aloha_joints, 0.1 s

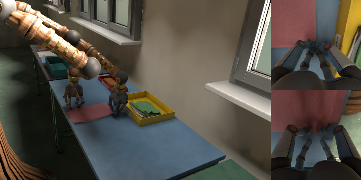R joints 12 54 -112 91 50 -62 -42, 453 162 23, 0 19 -98, -70 70 13, 52, tips 0 -35 178, 36 0 179, 0 36 179, -36 0 179. L joints -4 61 -102 47 68 -73 -75, 696 -52 25, 0 21 -98, 71 69 15, 2, tips 0 9 180, 14 2 179, 1 -12 181, -10 -2 183. Torso joints 549. Base. Camera 104 -1315 808, 46 79 -40, 88 -48 6
[-0.075, 1.068, -1.775, 0.814, 1.188, -1.276, -1.302, 0.01, 0.000, 0.009, 0.180, 0.014, 0.002, 0.179, 0.001, -0.012, 0.181, -0.010, -0.002, 0.183, 0.213, 0.938, -1.960, 1.590, 0.881, -1.084, -0.727, 0.26, 0.000, -0.035, 0.178, 0.036, 0.000, 0.179, 0.000, 0.036, 0.179, -0.036, 0.000, 0.179, 0.549, 0.000, 0.000, 0.000]

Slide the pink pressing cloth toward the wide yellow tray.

[-0.075, 1.068, -1.775, 0.812, 1.188, -1.276, -1.302, 0.00, 0.000, 0.002, 0.176, 0.009, 0.000, 0.176, 0.000, -0.001, 0.176, 0.002, 0.000, 0.177, 0.213, 0.936, -1.961, 1.586, 0.882, -1.080, -0.730, 0.26, 0.000, -0.034, 0.179, 0.034, 0.000, 0.179, 0.000, 0.034, 0.179, -0.034, 0.000, 0.179, 0.549, 0.000, 0.000, 0.000]
